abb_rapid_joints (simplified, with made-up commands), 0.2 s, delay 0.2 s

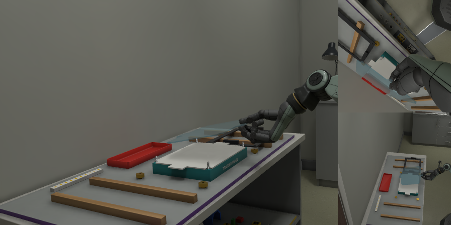R joints 50 -11 112 33 -58 137, 488 -315 142, 97 -25 0, 0 0 -100, 0, tips 19 46 148, 30 63 149, 8 63 148, -13 40 81. Torso joints 709. Base. Camera 453 878 370, 22 -96 -15, -97 -22 -6
MoveAbsJ [50.4,-11.3,112.2,33.4,-58.3,137.2], v10, fine, tool0;
g_MoveTo 0.0;
Set_thumb [19.3,46.5,148.5];
Set_index [30.0,62.9,148.9];
Set_middle [7.6,63.1,147.8];
Set_ring [-13.1,39.8,81.0];
Set_torso [709.5];
Set_base [0.0,0.0,0.0];

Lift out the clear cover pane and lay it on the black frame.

MoveAbsJ [63.7,-3.5,104.5,41.7,-65.7,125.5], v300, fine, tool0;
Set_thumb [27.4,95.7,118.8];
Set_index [25.0,40.3,136.9];
Set_middle [5.6,41.1,134.6];
Set_ring [-12.3,40.5,80.3];
Set_base [-0.1,-0.2,0.0];
